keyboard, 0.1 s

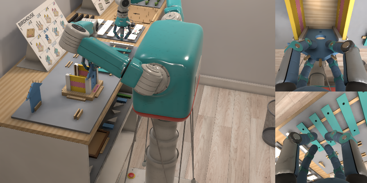R -54 940 1900, 0 100 0, -100 0 5, 24, tips 0 -19 123, 18 0 123, 0 18 123, -18 0 123. L -187 928 1543, 2 100 0, -50 1 87, 27, tips 0 20 123, 20 0 123, 0 -20 123, -20 0 124. Base. Camera 1083, 2 57 82, 100 -4 0

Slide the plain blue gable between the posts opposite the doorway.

R> x1 L> r4 thumb 0 2 1 ring -1 0 1
